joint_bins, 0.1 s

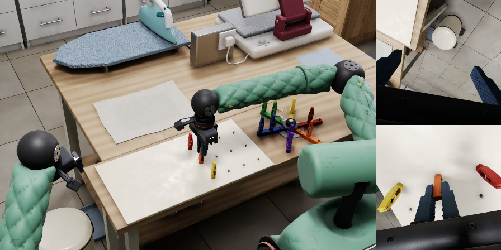R joints 99 24 -92 111 -82 88 -8, 641 74 64, 1 0 -100, 100 9 1, 11. L joints 128 99 -85 125 -71 104 -132, 454 567 295, 37 -16 -91, -23 94 -26, 110. Torso joints 454. Base. Camera -440 630 1214, 69 -32 -65, -40 -92 3

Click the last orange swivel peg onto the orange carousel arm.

131 128 130 127 131 131 129 1 128 128 128 128 128 128 128 255 128 128 128 128
